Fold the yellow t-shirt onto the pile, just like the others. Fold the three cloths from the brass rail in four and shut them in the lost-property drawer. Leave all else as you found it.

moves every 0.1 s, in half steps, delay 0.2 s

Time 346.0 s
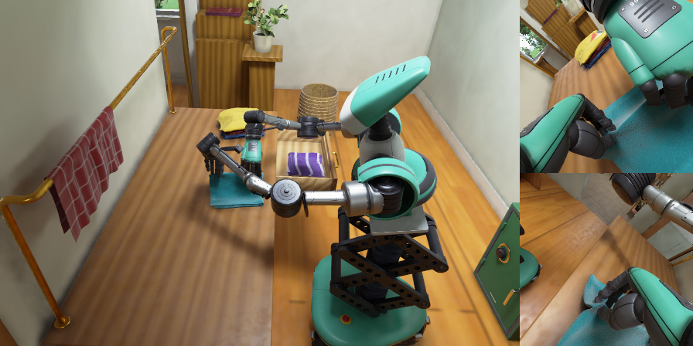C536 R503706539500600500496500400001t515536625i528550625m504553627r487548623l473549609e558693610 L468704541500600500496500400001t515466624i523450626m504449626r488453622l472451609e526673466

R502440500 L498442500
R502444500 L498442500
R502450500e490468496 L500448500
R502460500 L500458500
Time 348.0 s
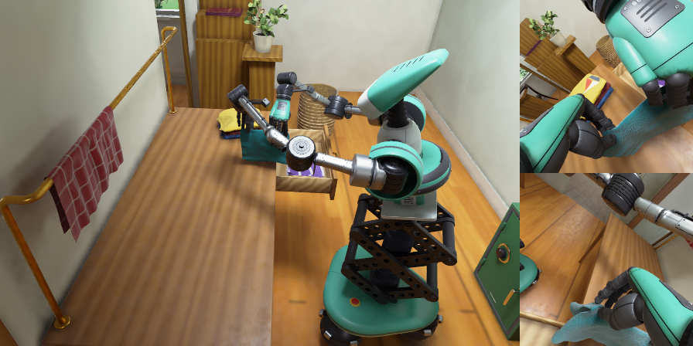C536 R537686588500600500473500404001t514536624i527550625m504554627r487548623l473549609e608683645 L503685599500600500473500404001t516466624i523449626m505450626r488453622l472451609e546663520

B475468456
B481475466
B488484478
hold
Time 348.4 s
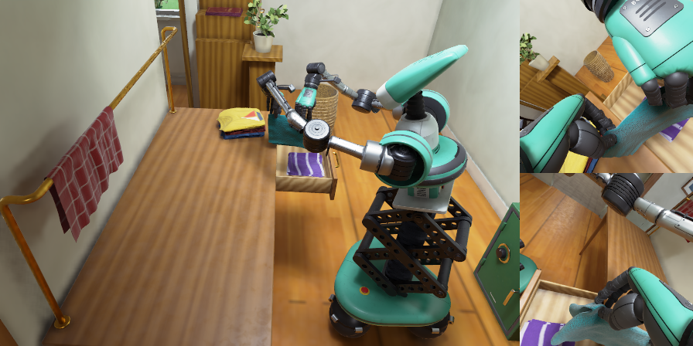C536 R563686613500600500460500409000t513536624i527550625m504554627r487548623l473549609e638683659 L531685629500600500459500409001t517466624i523449626m505450626r488453622l472451609e560663542

hold
hold
hold
hold
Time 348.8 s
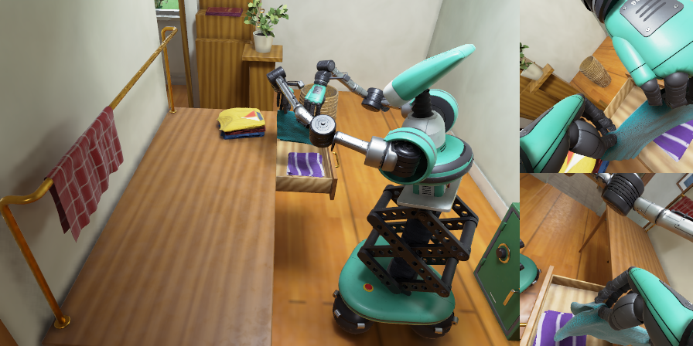C536 R567686617500600500457500410000t513536624i527550625m504554627r487548623l473549609e641683660 L535685633500600500457500410001t517466624i523449626m505450626r488453622l472451609e562663545

hold
hold
hold
hold
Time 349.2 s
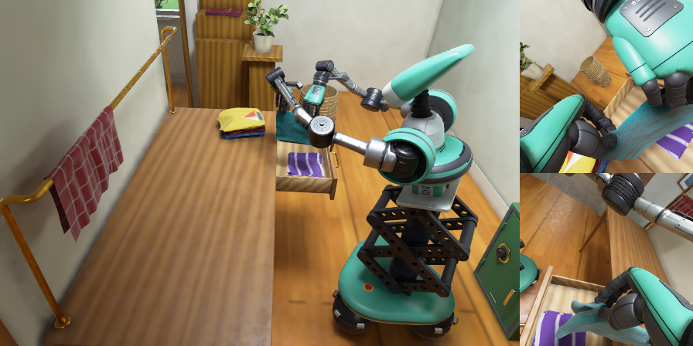C536 R568686617500600500457500410000t513536624i527550625m504554627r487548623l473549609e641683660 L536685633500600500457500410001t517466624i523449626m505450626r488453622l472451609e562663545

hold
hold
hold
hold
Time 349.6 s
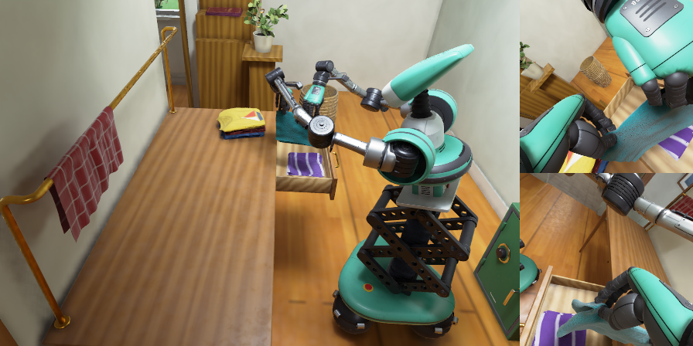C536 R567686617500600500457500410000t513536624i527550625m504554627r487548623l473549609e641683660 L535685633500600500457500410001t517466624i523449626m505450626r488453622l472451609e562663545

hold
hold
hold
hold
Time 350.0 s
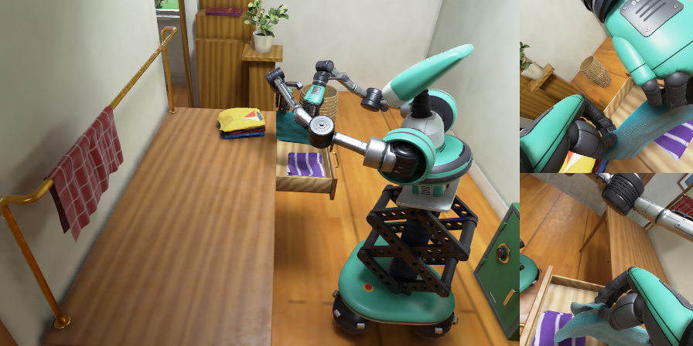C536 R567686617500600500457500410000t513536624i527550625m504554627r487548623l473549609e641683660 L535685633500600500457500410001t517466624i523449626m505450626r488453622l472451609e562663545

hold
hold
hold
hold
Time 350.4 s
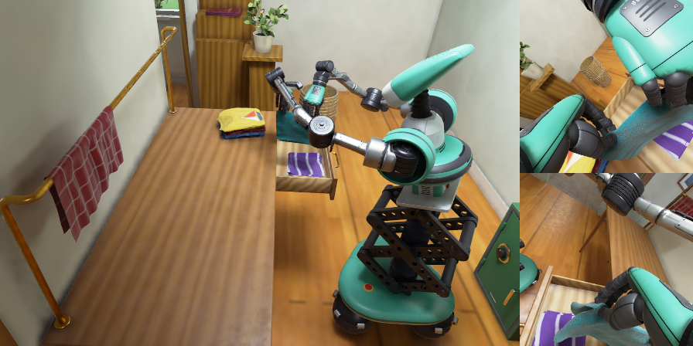C536 R567686617500600500457500410000t513536624i527550625m504554627r487548623l473549609e641683660 L535685633500600500457500410001t517466624i523449626m505450626r488453622l472451609e562663545

hold
hold
hold
hold
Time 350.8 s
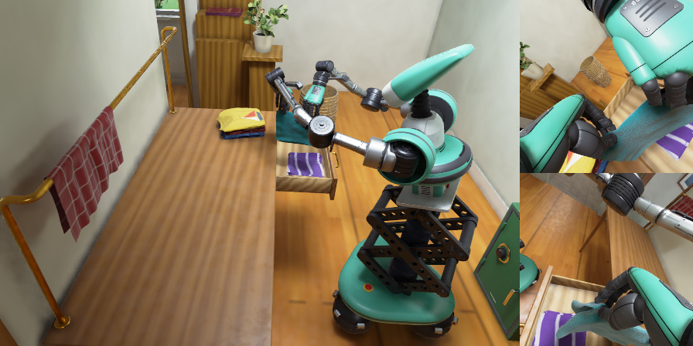C536 R567686617500600500457500410000t513536624i527550625m504554627r487548623l473549609e641683660 L535685633500600500457500410001t517466624i523449626m505450626r488453622l472451609e562663545

hold
hold
hold
hold
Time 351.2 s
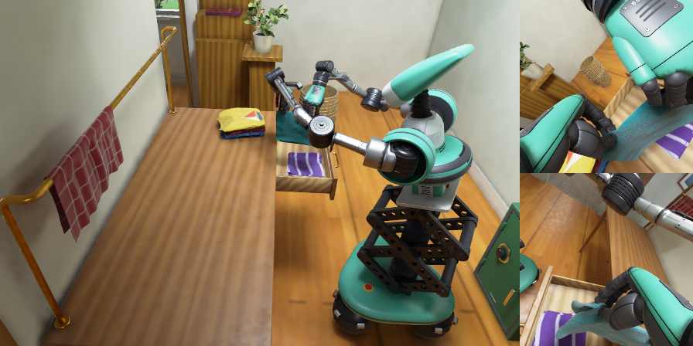C536 R567686617500600500457500410000t513536624i527550625m504554627r487548623l473549609e641683660 L535685633500600500457500410001t517466624i523449626m505450626r488453622l472451609e562663545

hold
hold
hold
hold
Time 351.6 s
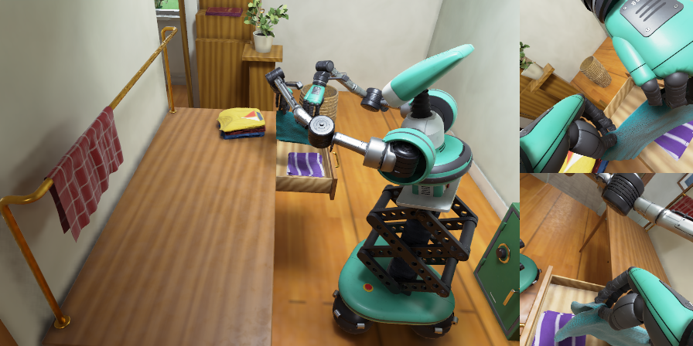C536 R567686617500600500457500410000t513536624i527550625m504554627r487548623l473549609e641683660 L535685633500600500457500410001t517466624i523449626m505450626r488453622l472451609e562663545

hold
hold
hold
hold
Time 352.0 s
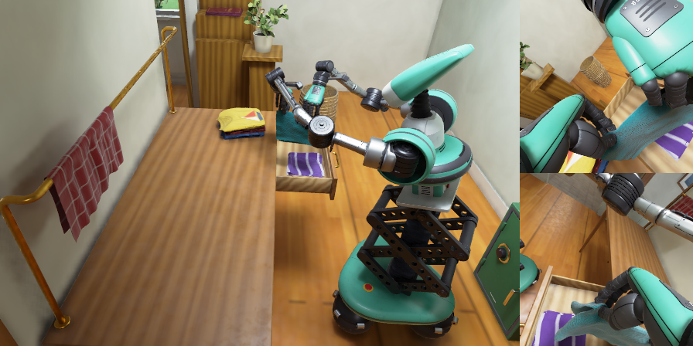C536 R567686617500600500457500410000t513536624i527550625m504554627r487548623l473549609e641683660 L535685633500600500457500410001t517466624i523449626m505450626r488453622l472451609e562663545

hold
hold
hold
R504502496500496500500 L502502492500496500500
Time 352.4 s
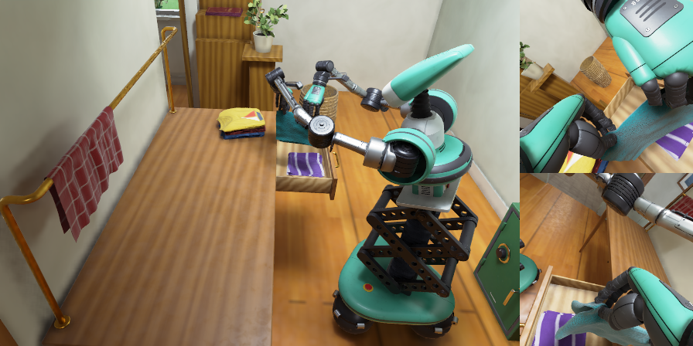C536 R567686617500600500457500410000t513536624i527550625m504554627r487548623l473549609e641683660 L535685633500600500457500410001t517466624i523449626m505450626r488453622l472451609e562663545

R508506492500492500500 L506506484500492500500
R512512486500490500500 L508512474500488500500
R516516482500486500500 L510514466500486500500
R520518480500484500500 L511518460500484500500
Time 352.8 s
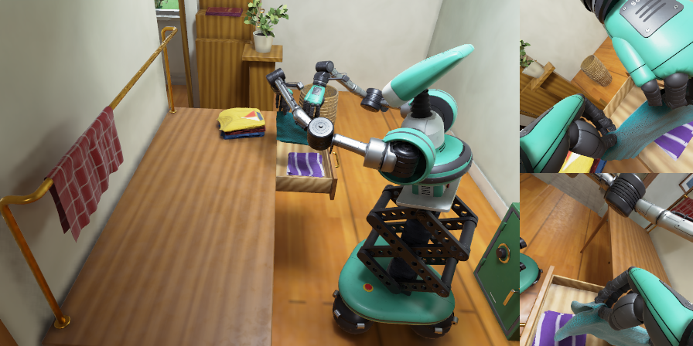C536 R568687616500600500460500408000t513536624i527550625m504554627r487548622l473549609e641684660 L536686631500600500460500408001t517466624i523449626m505450626r488453622l472451609e559665539

R520518478500482500500 L513518460500482500500
R520520478500482500500 L515520458500482500500
R520520478500482500500 L515520458500482500500
R520520480500482498500 L513520458500482500500
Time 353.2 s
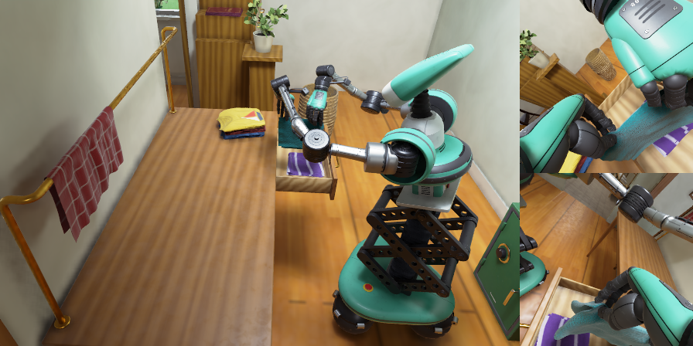C536 R572691612500600500471500404000t514536624i527550625m504554627r487548622l473549609e642687659 L538690623500600500472500404001t516466624i523449626m505450626r488453622l472451609e555671526

R520520480500480498500 L513520458500482498500
R520520480500482500500 L513518460500484498500
R518518480500484500500 L511518464500484500500
R514512486500488500500 L510512472500488500500
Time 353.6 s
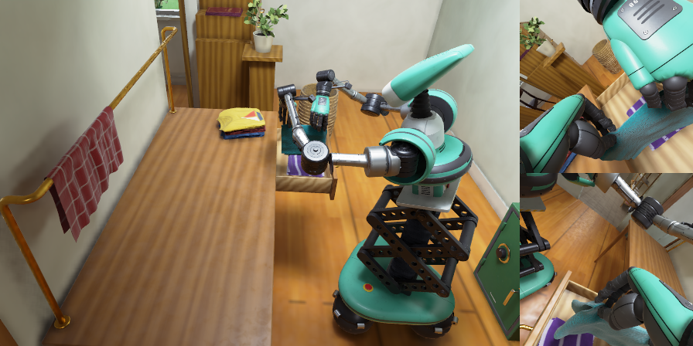C536 R576696608500600500484500401000t514536624i528550625m504554627r487548622l473549609e642690658 L541694615500600500484500401001t516466624i523449626m505450626r488453622l472451609e554674514

R510510490500490500500 L508510478500490500500
R506506494 L504504488e500494484
hold
R502498500
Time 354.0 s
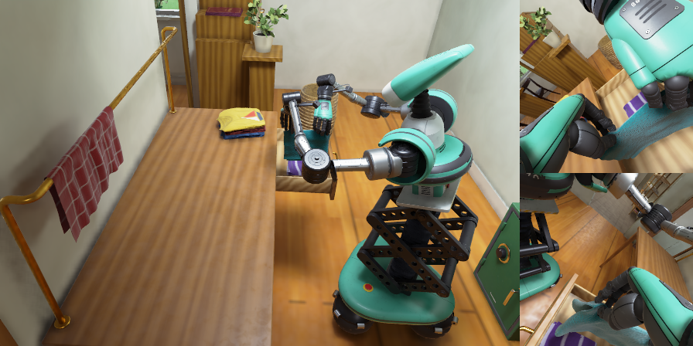C536 R578698605500600500492500400000t514536624i528550625m504554627r487548622l473549609e642692657 L543697609500600500493500400001t516465624i523449626m506450626r488453622l472451609e554675507

hold
hold
hold
hold
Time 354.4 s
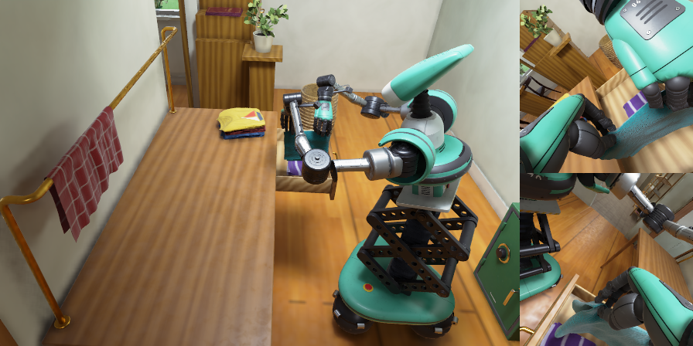C536 R578698605500600500493500400000t514536624i528550625m504554627r487548622l473549609e642692657 L543697609500600500493500400001t516465624i523449626m506450626r488453622l472451609e554675507

hold
hold
hold
hold
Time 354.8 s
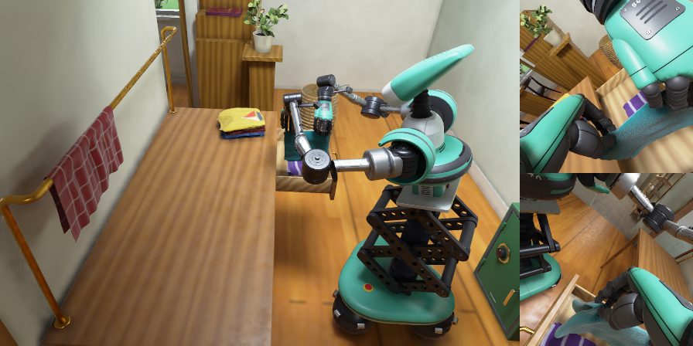C536 R578698605500600500492500400000t514536624i528550625m504554627r487548622l473549609e642692657 L543697609500600500493500400001t516465624i523449626m506450626r488453622l472451609e554675507

hold
hold
hold
hold
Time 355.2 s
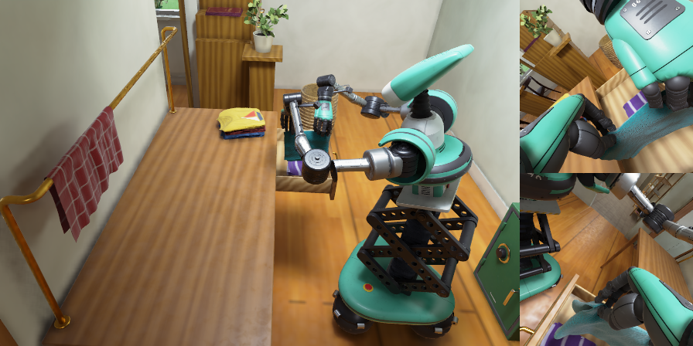C536 R578698605500600500492500400000t514536624i528550625m504554627r487548622l473549609e642692657 L543697609500600500493500400001t516465624i523449626m506450626r488453622l472451609e554675507

hold
hold
hold
hold
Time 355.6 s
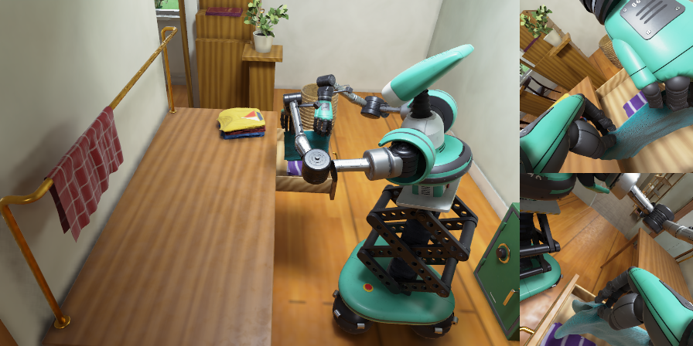C536 R578698605500600500492500400000t514536624i528550625m504554627r487548622l473549609e642692657 L543697609500600500493500400001t516465624i523449626m506450626r488453622l472451609e554675507

hold
R502506496496500500500 L500506496496500502500
R502512492492500500500 L500512490492500502500
R502520486488500500500 L502520486488500504500
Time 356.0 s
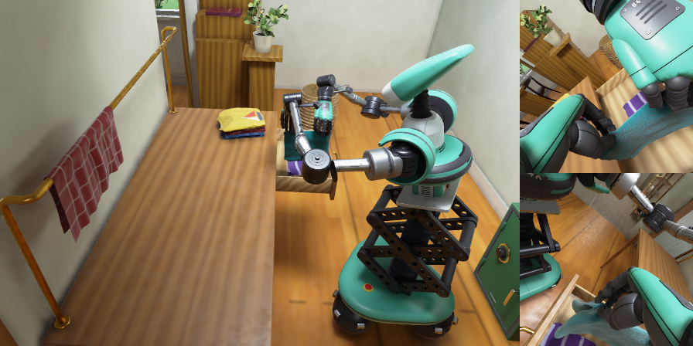C536 R578698605500600500492500400000t514536624i528550625m504554627r487548622l473549609e642692657 L543697609500600500493500400001t516465624i523449626m506450626r488453622l472451609e554675507

R502526484486500500500 L502526482486500504500
R504534484484500500500 L504532482484502506500
R504536484482500500500 L504534482482502506500
R504538486480500502500 L502536486480502508500
